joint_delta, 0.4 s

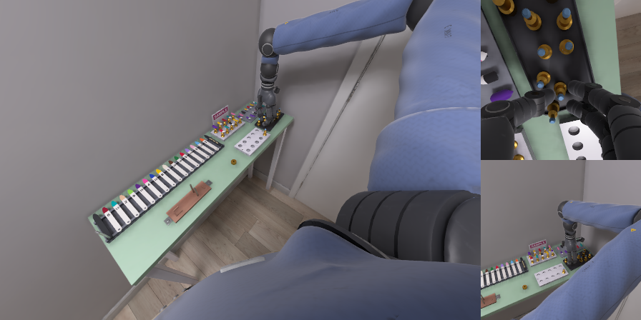R joints 121 53 -132 102 -72 14 -56, 738 -464 37, -2 -2 -100, -98 -17 3, 17, tips 0 -20 177, 15 19 178, -15 19 178. Torso joints 601. Base. Camera 126 -39 572, 58 -27 -77, -42 -91 0

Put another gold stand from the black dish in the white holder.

R500500500500500500500484t500510500i500492500m500492500 B500500500
